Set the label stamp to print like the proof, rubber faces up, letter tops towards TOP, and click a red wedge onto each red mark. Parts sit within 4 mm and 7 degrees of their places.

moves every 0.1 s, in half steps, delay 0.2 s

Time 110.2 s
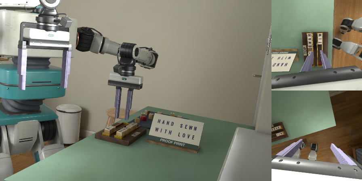C510 R432547502500600500426500432128e361489479 L498583577500600500402500518030e514525653

L588502588503454499500
L588504588501456498500
L577508579500462500500
L562510561500470500500
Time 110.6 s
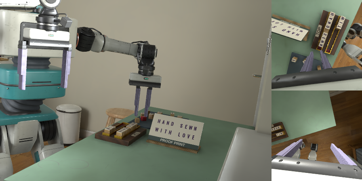C510 R432547502500600500426500432128e361489479 L515583594500600500401500487030e509520669

L541514540501480498500
L520516521501490498500
L506518506501496498500
L500516500
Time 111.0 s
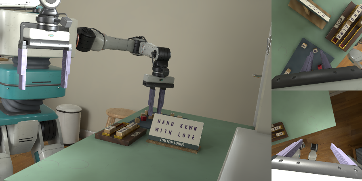C510 R432547502500600500426500432128e361489479 L529586608500600500407500463030e504515679

L498512499
L500508500
L500506500
hold
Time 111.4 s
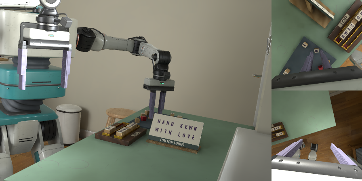C510 R432547502500600500426500432128e361489479 L530589609500600500407500462030e504515679

hold
hold
L500508500
L500518500
